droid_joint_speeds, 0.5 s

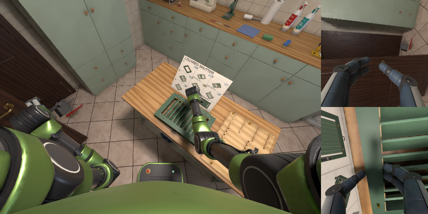R joints -3 20 66 -30 -58 -129, 633 -242 54, -2 0 -100, -78 62 1, 39, tips 0 -29 145, 12 27 147, -12 28 146. L joints 51 0 141 0 -105 -4, 391 590 422, 64 72 -26, -20 -17 -96, 20, tips 0 19 146, 12 -18 147, -12 -18 147. Torso joints 762. Base. Camera 100 2 931, 49 1 -87, 2 -100 0

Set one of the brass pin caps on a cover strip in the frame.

[0.02, -0.04, 0.17, 0.04, -0.12, -0.06, 0.70, 0.000, 0.011, 0.000, 0.000, -0.012, 0.000, 0.000, -0.012, 0.000, 0.00, 0.00, 0.00, 0.00, 0.00, 0.00, 0.84, 0.000, 0.000, 0.000, 0.000, 0.000, 0.000, 0.000, 0.000, 0.000, 0.000, 0.000, 0.000, 0.000]
